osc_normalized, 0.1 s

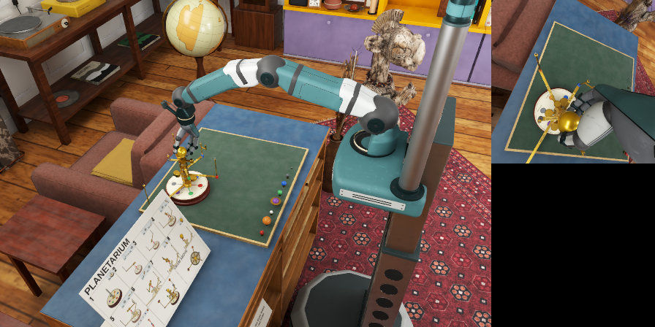R 742 41 221, 27 54 -80, -35 -72 -60, 37, tips 16 19 125, 23 71 125, 6 71 125. Base. Camera 12 1090 1241, 31 -69 -66, -93 -37 -4

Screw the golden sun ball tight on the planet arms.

[-0.003, 0.001, 0.000, 0.000, -0.001, -0.335, 0.54, 0.001, 0.008, -0.004, 0.000, 0.000, 0.000, 0.001, 0.007, 0.001, 0.000, 0.000, 0.000]
